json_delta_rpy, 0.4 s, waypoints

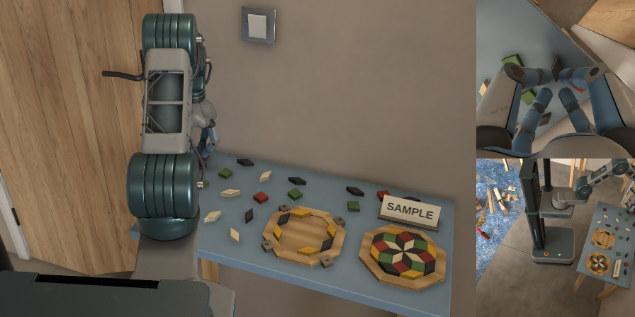R 662 41 863, -1 0 -100, 93 -36 -1, 20, tips 0 -20 158, 20 0 158, 0 19 158, -20 0 157. Base. Camera -432 -164 1626, 81 7 -58, 8 -100 -1

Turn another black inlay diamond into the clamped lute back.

{"arm": {"position": {"x": 0.5, "y": 0.9, "z": -28.6}, "rotation": {"roll": 0.1, "pitch": -0.4, "yaw": -2.5}, "grip": 0.12, "thumb": {"thumb_x": 0.0, "thumb_y": -0.1, "thumb_z": 0.0}, "index": {"index_x": 0.1, "index_y": 0.0, "index_z": 0.0}, "middle": {"middle_x": 0.0, "middle_y": -0.4, "middle_z": -0.1}, "ring": {"ring_x": -0.1, "ring_y": 0.0, "ring_z": 0.0}}, "base": {"forward": 0.1, "left": 0.0, "turn_left": 0.0}}
